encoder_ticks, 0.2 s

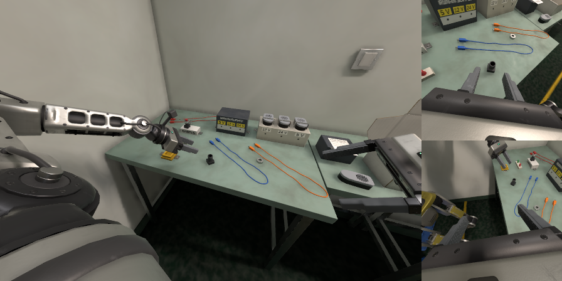R joints 60 31 -40 97 -72 87 -55, 424 -33 1037, -20 79 -58, 93 34 14, 110. L joints 45 103 -70 115 -51 17 -49, 422 391 914, 70 -38 -61, -48 -87 -1, 50. Torso joints 373. Base. Camera 110 54 1263, 65 50 -58, 61 -79 0
2731,2401,1591,3152,1228,3038,1424,110,2561,3219,1256,3361,1466,2240,1494,50,373,0,0,2048

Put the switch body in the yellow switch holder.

2731,2401,1591,3152,1229,3038,1424,110,2444,3141,1334,3339,1277,2175,1670,50,373,0,0,2048
